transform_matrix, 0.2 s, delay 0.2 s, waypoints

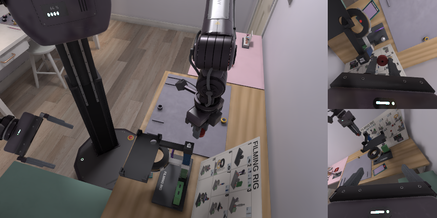R 381 -164 291, 50 71 -50, 60 -70 -39, 110. L 543 225 295, 1 2 -100, -25 97 2, 30. Base. Camera 807 -78 833, -56 35 -75, 50 86 3
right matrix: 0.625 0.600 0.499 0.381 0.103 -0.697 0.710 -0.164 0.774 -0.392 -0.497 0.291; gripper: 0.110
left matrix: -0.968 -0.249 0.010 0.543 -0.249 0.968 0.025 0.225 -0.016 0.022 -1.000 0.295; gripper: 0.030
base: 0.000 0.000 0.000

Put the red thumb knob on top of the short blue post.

left matrix: -0.971 -0.241 -0.001 0.559 -0.241 0.971 0.003 0.180 0.000 0.003 -1.000 0.330; gripper: 0.017
